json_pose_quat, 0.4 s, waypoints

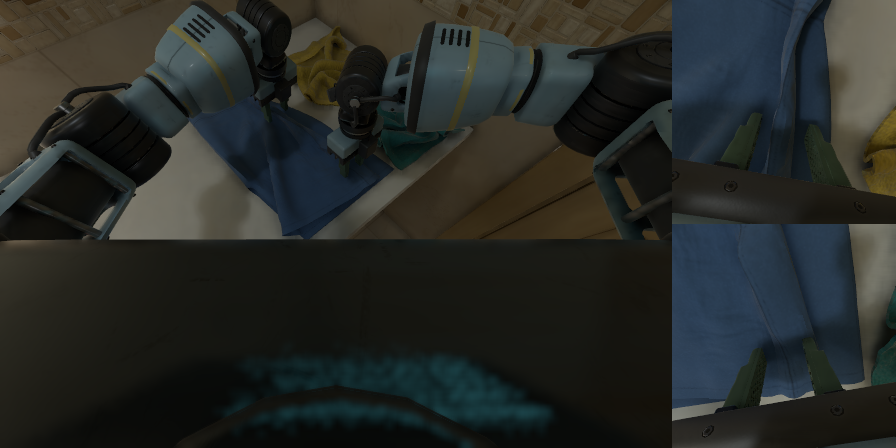R 503 -38 810, 0 1 -100, 69 -73 -1, 39. L 672 157 817, 14 16 -98, 74 -67 0, 46. Base. Head 0 69. Camera 180 0 1257, 36 0 -93, 0 -100 0
{"right": {"position": [0.503, -0.038, 0.810], "rotation": [0.005, -0.929, -0.370, 0.000], "gripper": 0.039}, "left": {"position": [0.672, 0.157, 0.817], "rotation": [0.045, -0.908, -0.405, -0.098], "gripper": 0.046}, "base": [0.000, 0.000, 0.000], "head": [-0.001, 1.198]}

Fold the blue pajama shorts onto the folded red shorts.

{"right": {"position": [0.503, -0.038, 0.801]}, "head": [-0.001, 1.197]}
